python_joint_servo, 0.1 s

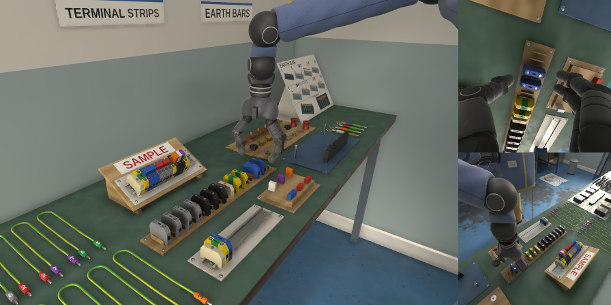R joints 124 52 -131 108 -71 16 -56, 718 -412 77, -1 1 -100, -96 -30 1, 80, tips 0 -52 177, 15 50 178, -15 50 178. Torso joints 573. Camera 203 308 473, 60 -68 -41, -75 -66 1
arm.servo_j([2.165, 0.909, -2.294, 1.883, -1.241, 0.272, -0.984])
arm.gripper.move(0.080)
arm.move_thumb(0.000, -0.052, 0.177)
arm.move_index(0.015, 0.050, 0.178)
arm.move_middle(-0.015, 0.050, 0.178)
torso.move(0.573)

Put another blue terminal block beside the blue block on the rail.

arm.servo_j([2.169, 0.910, -2.307, 1.866, -1.243, 0.268, -1.005])
arm.move_index(0.015, 0.051, 0.178)
